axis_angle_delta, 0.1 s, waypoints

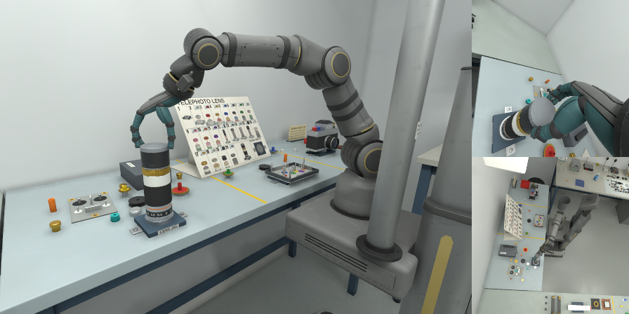R 294 499 193, 0 1 -100, 77 64 0, 58, tips 13 4 105, 21 75 105, 5 75 105. Base. Camera -222 712 314, 73 -63 -27, -65 -76 2

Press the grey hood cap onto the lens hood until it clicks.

position: 0.0 0.0 0.0; rotation: -0.76 -0.64 -0.11 0.7; gripper: 8.1; thumb: 0.0 -1.4 0.0; index: -0.1 1.5 -0.1; middle: 0.0 1.6 0.0
base: 0.0 0.0 0.0
